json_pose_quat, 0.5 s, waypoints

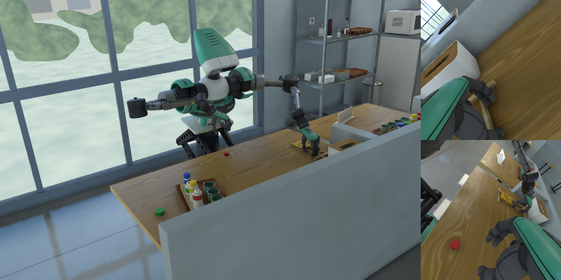R 336 -133 170, 1 1 -100, 16 99 1, 42, tips 15 19 124, 24 75 125, 6 75 125, -10 40 66, -21 39 60. L 585 272 15, 3 0 -100, -100 1 -3, 46, tips 15 -16 124, 24 -77 125, 7 -77 125, -10 -40 66, -22 -39 60. Base. Camera 1890 -1164 913, -78 48 -39, 54 84 -6
{"right": {"position": [0.336, -0.133, 0.170], "rotation": [0.003, 0.082, 0.997, 0.003], "gripper": 0.042, "thumb": [0.015, 0.019, 0.124], "index": [0.024, 0.075, 0.125], "middle": [0.006, 0.075, 0.125], "ring": [-0.010, 0.040, 0.066], "little": [-0.021, 0.039, 0.060]}, "left": {"position": [0.585, 0.272, 0.015], "rotation": [0.010, -0.702, 0.712, -0.010], "gripper": 0.046, "thumb": [0.015, -0.016, 0.124], "index": [0.024, -0.077, 0.125], "middle": [0.007, -0.077, 0.125], "ring": [-0.010, -0.040, 0.066], "little": [-0.022, -0.039, 0.060]}, "base": [0.000, 0.000, 0.000]}

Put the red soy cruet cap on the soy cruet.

{"right": {"position": [0.304, -0.088, 0.125], "rotation": [-0.003, -0.094, 0.996, -0.001], "thumb": [0.015, 0.018, 0.124], "index": [0.024, 0.076, 0.125], "little": [-0.021, 0.039, 0.059]}, "left": {"position": [0.585, 0.273, 0.015], "thumb": [0.014, -0.015, 0.125]}, "base": [0.000, 0.000, 0.001]}
